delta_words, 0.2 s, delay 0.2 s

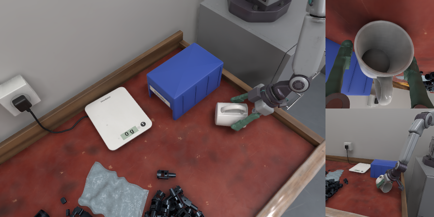R 201 667 410, -59 81 8, -14 -1 -99, 90. Camera 716, -5 83 55, 100 6 0

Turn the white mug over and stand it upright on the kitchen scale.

R right 1 down 1 tipleft 3
